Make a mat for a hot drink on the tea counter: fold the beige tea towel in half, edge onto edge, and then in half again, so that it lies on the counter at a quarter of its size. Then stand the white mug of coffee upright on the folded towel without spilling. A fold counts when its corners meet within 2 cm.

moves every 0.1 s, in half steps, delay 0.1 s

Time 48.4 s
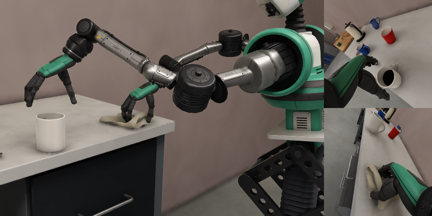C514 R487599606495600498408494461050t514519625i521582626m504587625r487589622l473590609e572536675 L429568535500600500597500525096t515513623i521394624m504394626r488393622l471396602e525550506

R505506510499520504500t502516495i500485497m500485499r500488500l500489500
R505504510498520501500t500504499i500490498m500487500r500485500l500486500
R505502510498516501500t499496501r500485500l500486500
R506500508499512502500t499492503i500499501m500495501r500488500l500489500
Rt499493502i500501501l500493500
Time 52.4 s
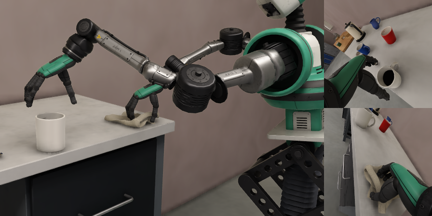C514 R490599608493600498403493478053t515511624i521579625m504580625r487576622l473578609e573534677 L429568535500600500597500525096t515513623i521394624m504394626r488393622l471396602e525550506

Ri500499500r500498500
Rm500499500r500498500l500498500
Rr500498500
Ri500499500m500499500
Rl500499500
hold
hold
Rr500499500
hold
hold
Rm500499500
hold
hold
Ri500499500
Rl500499500
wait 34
R498492501t500504500i500499500m500499500 L509500517500508500500t500492501i500508501m500503499r500503500l501502501
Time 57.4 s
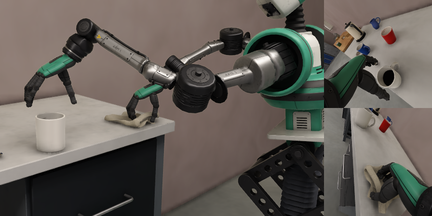C514 R490599609493600498403493478050t515512624i521576625m504577625r487572621l472573609e573534677 L429568535500600500597500525096t515513623i521394624m504394626r488393622l471396602e525550506

R499476502t501511499i500495499m500497499 L521498535502516501500t500486501i500513501m500509499r500509500l501506503
R499460502499502504500t501519498i500491499m500495499r500499500 L533498551502524499500t500484501i500515501m500511500r500512500l501508504
R503454503497506503500t501521497i500489499m500494499r500498500l500498500 L540496562502530499500t499487500i500513500m500513500r500512500l500506503
R507460506492514506500t500497501i500504501m500501501r500505500l500505500 L545496572504532499500t499487500i500512500m500513500r500512500l500506503
R505480504494512507500r500505500l500505500 L529498548504522499500t500494500i500511500m500512500r500512500l500507503
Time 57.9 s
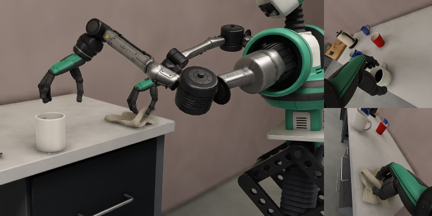C514 R490591609491600496402490481023t516531622i521567624m504571624r488570621l472573609e574531678 L436568547500600502600500506069t515494624i521413625m504407625r488407622l472404606e527551504

R502494501t499487502 L511500518t500493500i500505500m500512500r500512500l500508503
Lt500495500i500504500m500505500r500505500l500511501
Lt500496500m500505500r500505500l500505500
L500498500500500500500t500497500i500503500m500501500r500502500l500506499
L503498503t501492500i499506500m500503500
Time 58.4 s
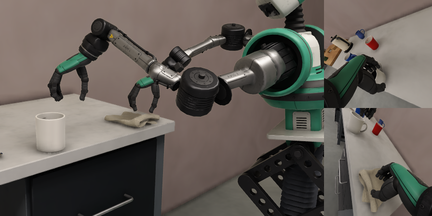C514 R490589609488599495402488485042t515518625i521575625m504575625r487576621l472578609e575530680 L439568552501600503600499499049t515485624i521422625m504420625r488420622l472416609e527551503

R502498501498504501500 L512502516500506500500t500500501i499500500m500501500l500502500
R503498503497508503500 L522506532502514501500t500501500i500498500l500501500
R505496504494512507500 L536508548502524499500
R507496504491516508500 L546508562503530497500
R509494505491518508500 L551510574505534497500t500501500
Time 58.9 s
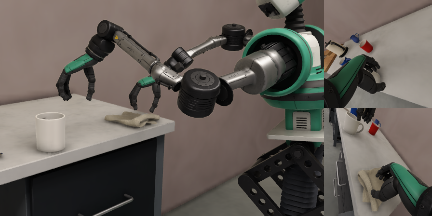C514 R490589610485599492402484493042t515518625i521575625m504575625r487576621l472578609e576530681 L445569560502600504599499486047t515484624i521422625m504422625r488421622l472419609e528552502

R508494507491518508500 L555510581507536498500
R508496507491520508500 L557512582505536497500
R508496507489520509500 L557514582505538497500
R508496507489520509500 L557520582505538497500
R510498507489522509500 L556524579505536497500
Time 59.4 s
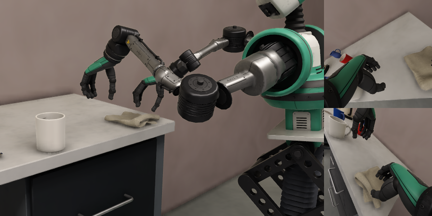C514 R492587611475596487403477512042t515518625i521575625m504575625r487576621l472578609e577532684 L460573581505600507589498454048t515485624i521422625m504422625r488421622l472419609e528556504

R512502508489524509500 L554534579505536497500
R512502508488526511500 L550544576506536500500e496522520
R512502508488526511500 L546546568504532499500
R512502508489524509500 L541542558505528497500
R508502507491518508500 L532534545502522499500
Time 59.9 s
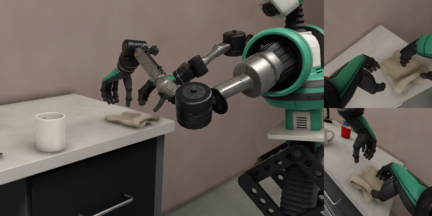C514 R495587614463591483411471536042t515518625i521576625m504575625r487576621l472578609e578537685 L473583601509599508570499428048t515485624i521422625m504422625r488421622l472419609e526562510

R505502504494512507500 L522524532502514499500
R504500501497506503500 L512512516502508499500
R502500501
hold
hold
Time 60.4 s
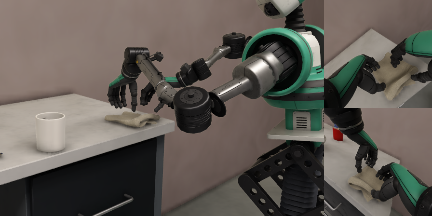C514 R496588614458589483416469544042t515518625i521576625m504575625r487576621l472578609e578539686 L477587607511599509563500422048t515485624i521422625m504422625r488421622l472419609e526565513

R500502500 L502502501
R502514499 L505516506
R503528497 L508532509
R501534498 L508540509
R498534499 L507540506
R494532500 L505532504
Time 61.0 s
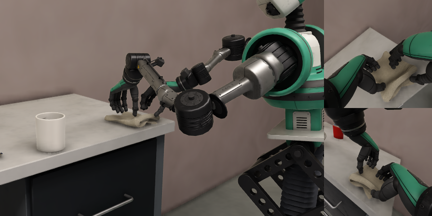C514 R496593614458589483416469544042t515518625i521576625m504575625r487576621l472578609e578542685 L478593608511599509563500422048t515485624i521422625m504422625r488421622l472419609e527567513

R492526500 L502520501
R494516498 L500510500
R496510499 L500506500
R498508501
hold
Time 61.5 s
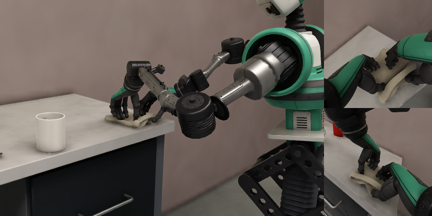C514 R494598614458589483416469544040t516520624i521576625m504575625r487576621l472578609e578544684 L479598609511599509563500422048t515485624i521422625m504422625r488421622l472419609e528569513

hold
Rt499497500
Rt498497500
Rt498496501 L500502500
Rt498496501 L500506500
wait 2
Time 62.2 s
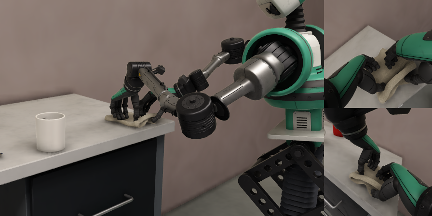C514 R494598614458589483416469544040t516520624i521576625m504575625r487576621l472578609e578544684 L479599609511599509563500422048t515485624i521422625m504422625r488421622l472419609e528569513

Rt497495500
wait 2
R503508503502496499500t497495500
R508508507503492497500
R512506510503488497500t496494501 L500502500
R514506515505484497500
R512506516507480496500t496493501
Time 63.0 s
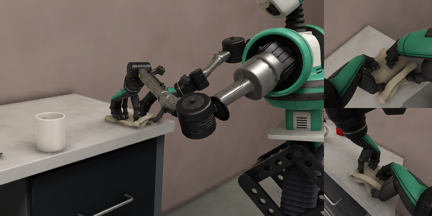C514 R495598615461590482413470539040t516520624i521576625m504575625r487576621l472578609e579543686 L479599609511599509563500422048t515485624i521422625m504422625r488421622l472419609e528569513

R509508517506480495500t495493500
R506508516506482495500
R503508518507482496500 Lr500501500
R502508515505484497500t494493500 Lm501500501
R502508513504488499500
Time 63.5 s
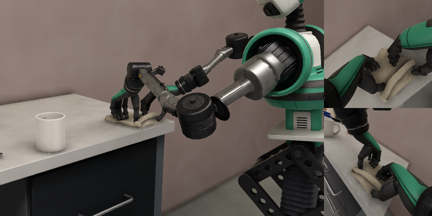C514 R498598618467592480407471522042t517519624i521576625m504575625r487576621l472578609e583539691 L479599609511599509563500422048t515485624i521422625m504422625r488421622l472419609e528569512

R502508509502492499500 Lr499500500
Rt493494500
hold
Lt499500499m499499500
R501508504 Lr501500500
